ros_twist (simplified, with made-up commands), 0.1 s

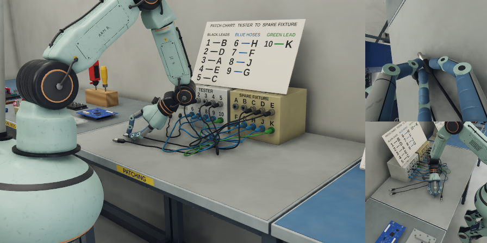R 335 146 20, -39 69 -62, 30 -54 -79, 10, tips 0 -15 147, 14 6 144, -10 0 142. Base. Camera -468 -923 415, 68 69 -26, 70 -71 -4

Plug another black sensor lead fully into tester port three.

twist: {linear: {x: -0.001, y: -0.005, z: 0.028}, angular: {x: 0.00, y: 0.00, z: 0.00}}
gripper: {position: 0.012}
thumb: {thumb_x: 0.000, thumb_y: -0.022, thumb_z: -0.003}
index: {index_x: 0.040, index_y: 0.015, index_z: 0.011}
middle: {middle_x: -0.043, middle_y: 0.008, middle_z: 0.015}
cmd_vel: {linear: {x: 0.000, y: 0.000}, angular: {z: 0.00}}
